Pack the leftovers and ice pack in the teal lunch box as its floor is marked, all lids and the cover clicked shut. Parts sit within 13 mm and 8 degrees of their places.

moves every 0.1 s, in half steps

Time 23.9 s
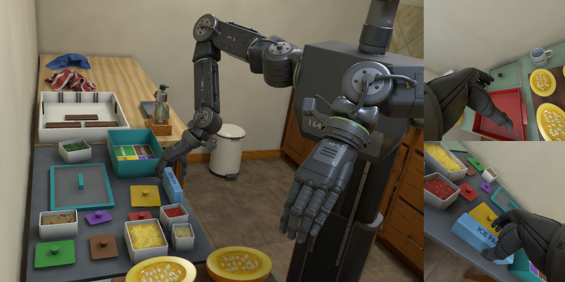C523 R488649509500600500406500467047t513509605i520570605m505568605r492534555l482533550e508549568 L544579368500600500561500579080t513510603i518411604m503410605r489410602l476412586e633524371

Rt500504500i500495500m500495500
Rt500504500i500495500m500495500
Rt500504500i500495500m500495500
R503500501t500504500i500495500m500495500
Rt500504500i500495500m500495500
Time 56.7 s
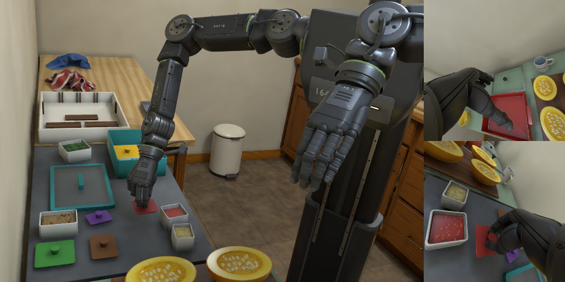C523 R476646471500600500477500403011t513525604i520549605m506549605r492533551l483533546e488548544 L544559368500600500561500579080t513510603i518411604m503410605r489410602l476412586e633504371

R606462506500488500500r500500498l500500498
R606484506499488498500
R586494503499490498500
R554498502r500501498l500501499
R529500502
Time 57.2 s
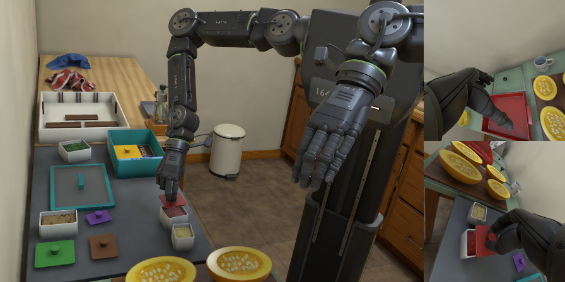C523 R493641471500600500484500401011t513525604i520549605m506549605r492534549l482533544e490545548 L545559368500600500561500579080t513510603i518411604m503410605r489410602l476412586e633504371

hold
hold
Rr499501499l500501499
hold
R503498501
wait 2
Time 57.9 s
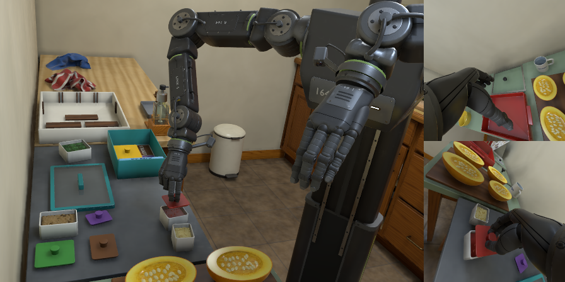C523 R494641471500600500484500401011t513525604i520549605m506549605r491535547l482535543e490545548 L544559368500600500561500579080t513510603i518411604m503410605r489410602l476412586e633504371

R504510500501496502500
R504524500502494504500
R505532502
R503532501
R503526501
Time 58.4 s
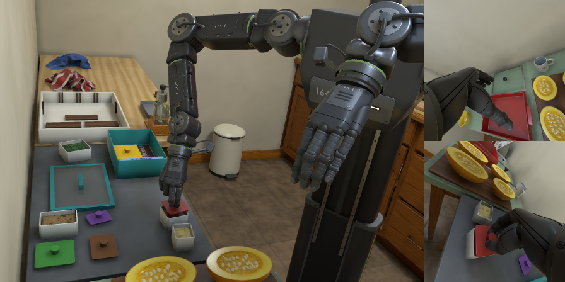C523 R494646471499600501487501401011t513525604i520549605m506549605r491535547l482535543e490548546 L544559368500600500561500579080t513510603i518411604m503410605r489410602l476412586e633504371

R503522501
R503520501
R503518501501500502500
R503518501
R504522503
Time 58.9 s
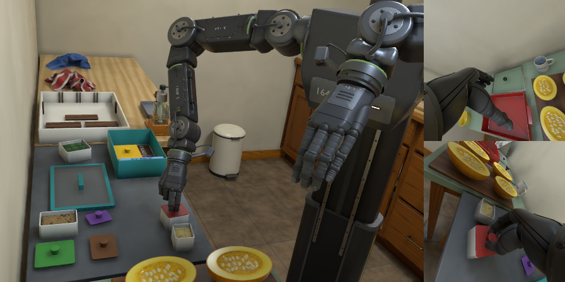C523 R494649471498600501487501401011t513525604i519549605m506548605r491535547l482535543e490551545 L545559368500600500561500579080t513510603i518411604m503410605r489410602l476412586e633504371

hold
hold
hold
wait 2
R500488504
R497454511
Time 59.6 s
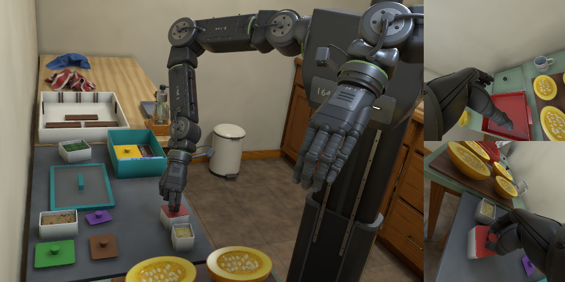C523 R495649471499600501487501401011t513525604i519549605m506548605r491535547l482535543e490551545 L545559368500600500561500579080t513510603i518411604m503410605r489410602l476412586e633504371

R490418528
R485392552498502501500
R478400581498504501500
R472420602500506500500e543392557
R464448620500506500500
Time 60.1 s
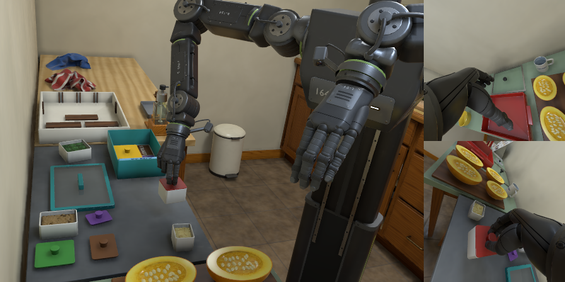C523 R491632482498600501485501401011t513525604i519549605m506548605r491535547l482535543e493532554 L545559369500600500562500579080t513510603i518411604m503410605r489410602l476412586e633504371

R459472630500506500500
R456488636500506500500
R457496638500506500500
R457498638502508499500
R459498637502508499500
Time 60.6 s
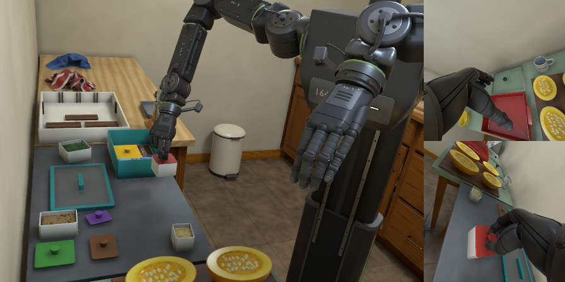C523 R481629508498600501481500402011t513525604i519549605m506548605r491535547l482535543e506523566 L544559368500600500561500579080t513510603i518411604m503410605r489410602l476412586e633504371

R458498635502508499500
R458500635500506500500
R458500635500506500500
R457498633500506500500
R462498617501506502500e513512511
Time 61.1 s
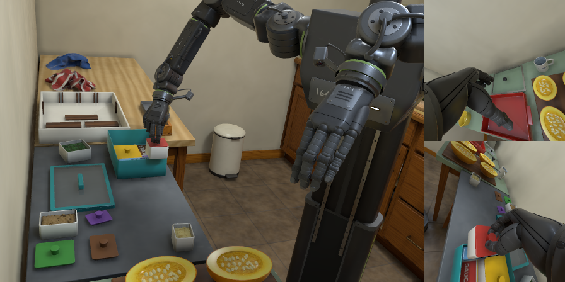C523 R473629535499600501476500403011t513525604i519549605m506548605r491535547l482535543e513522570 L544559368500600500561500579080t513510603i518411604m503410605r489410602l476412586e633504371

R469498597e509514509
R482498562
hold
hold
R501496502502502499500
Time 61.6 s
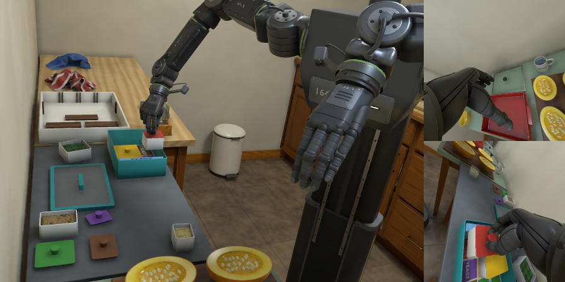C523 R468629548498600501475501403011t513525604i519549605m506548605r491535547l482535543e514524571 L544559368500600500561500579080t513510603i518411604m503410605r489410602l476412586e633504371

hold
hold
R503498501
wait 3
R502504499
R501514497498498501500
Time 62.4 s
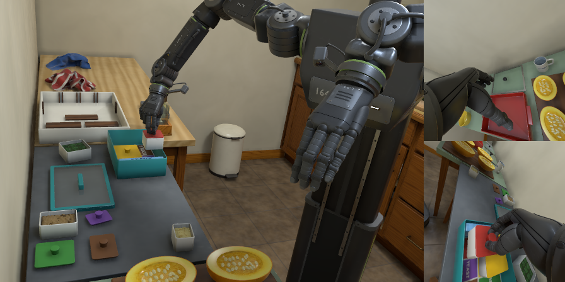C523 R468629548499600502474501403011t513525604i519549605m506548605r491535547l482535543e514524571 L544559368500600500561500579080t513510603i518411604m503410605r489410602l476412586e633504371

R501524497
R502534499
R502540499500500500500
R503544501
R504548498
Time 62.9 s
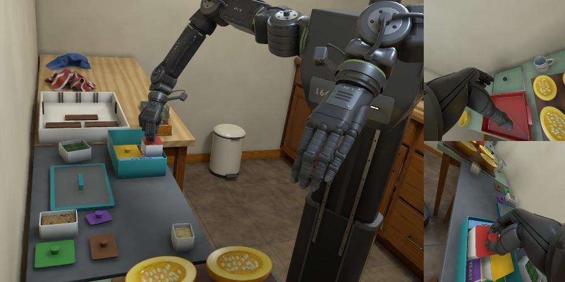C523 R468636548499600501475500403011t513525604i519549605m506548605r491535547l482535543e511530570 L544559368500600500561500579080t513510603i518411604m503410605r489410602l476412586e633504371

R505550497
R506546494
R506542494e464522472
R505532497e452514463
R504524500e450508459
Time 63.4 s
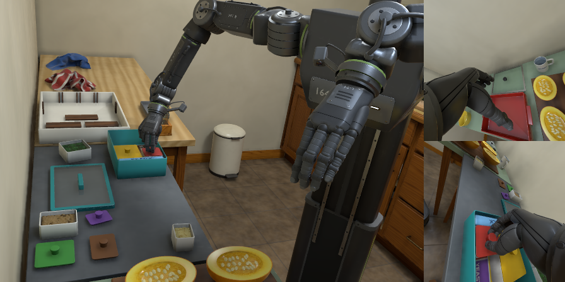C523 R469645547499600501475500403011t513525604i519549605m506548605r491535547l482535543e505536566 L544559368500600500561500579080t513510603i518411604m503410605r489410602l476412586e633504371

R503516501
R503510501
hold
hold
hold
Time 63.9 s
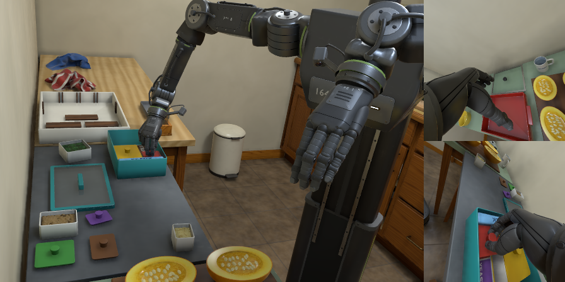C523 R468648547499600501475501403011t513525604i519549605m506548605r491535547l482535543e501536562 L544559368500600500561500579080t513510603i518411604m503410605r489410602l476412586e633504371

hold
hold
R503502501t500506499i500497499m500497499
R503504501t501500500i500499500m500499500
Rt500499500i500501500m500501500
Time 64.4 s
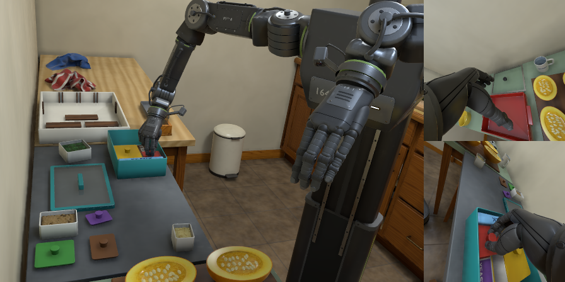C523 R468648547499600501474501403012t513524604i520549605m506549605r491535547l482535543e500536562 L545559368500600500561500579080t513510603i518411604m503410605r489410602l476412586e633504371

Rt500498500i500502500m500502500
Rt500498500i500504500m500503500
Rt500496500i500504500m500504500
Rt500492500i500511500m500511500r500499503l500500502
Rt500490501i500512501m500512501l500499503
Rt500489501i500512501m500512501r500499506l500498505
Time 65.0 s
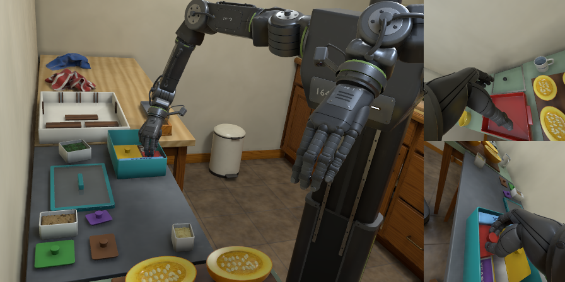C523 R469648547499600501474501403022t513522603i519555604m506557604r491534549l482535544e500537561 L545559368500600500561500579080t513510603i518411604m503410605r489410602l476412586e633504371

R502486492499504498500t500488501i500513501m499511501
R498458480499510498500t500482500i500518500m499515500l500500502e521462521 Le500500500
R490438462500520500500t500488500i500517500r500500502l500500501
R484436438498532501500t500498500i501515499m500502500r500500502l500500501
R481450419499544503500t500505500i501503500m501497500l501499502
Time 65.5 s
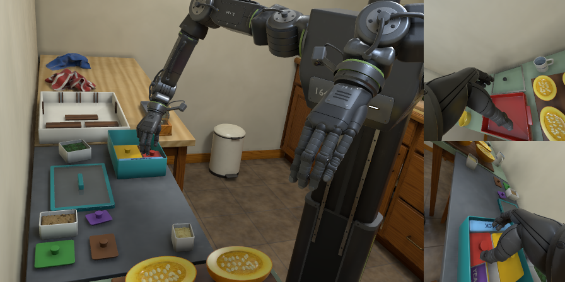C523 R467641542500600501466501406057t513505604i519576605m505573605r492534554l482533548e504530565 L544559369500600500561500579080t513510603i518411604m503410605r489410602l476412586e633504371

R478470410499550503500i501493500l501500501
R476484406498552501500i500491501m500498500l501500501
R475492409498552501500
R478496410500552500500
R479496409499552498500e545592528
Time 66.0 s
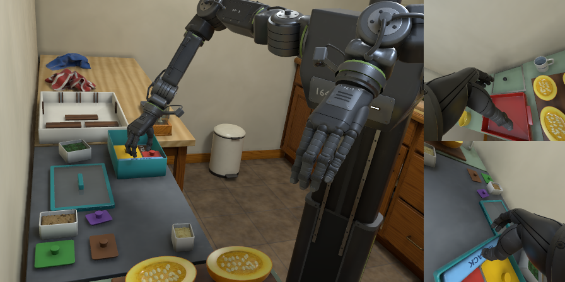C523 R461638524499600501435500424046t513510604i520568605m505569605r492534555l482533550e510533569 L544559368500600500561500579080t513510603i518411604m503410605r489410602l476412586e633504371

R482498405499550498500e532602512
R479496404500550500500e482564480
R474496403499552503500e429514446
R470494404499552503500e397478420
R471494402497554504500e385468399
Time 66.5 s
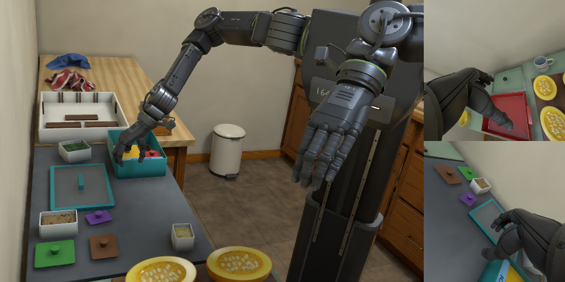C523 R457638506501600502413502451046t513510604i520568605m505569605r492534555l482533550e505543565 L545559368500600500561500579080t513510603i518411604m503410605r489410602l476412586e633504371

R475496404497554504500e392470386
R477496405497554504500e404478375
R478496407497552504500e417490374
R480498406498552501500e432500380
R479500404498552501500e445514384
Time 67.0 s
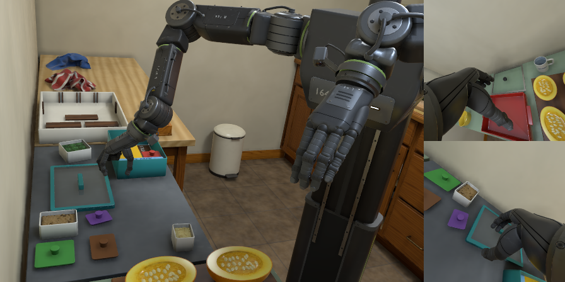C523 R451637487499600500401499486046t513510604i520568605m505569605r492534555l482533550e486540542 L544559368500600500561500579080t513510603i518411604m503410605r489410602l476412586e633504371

R477508405500552500500e456528383
R477520405500552500500e467542381
R483538416500546500500e478550389
R490556437500536500500
R497556461498522501500
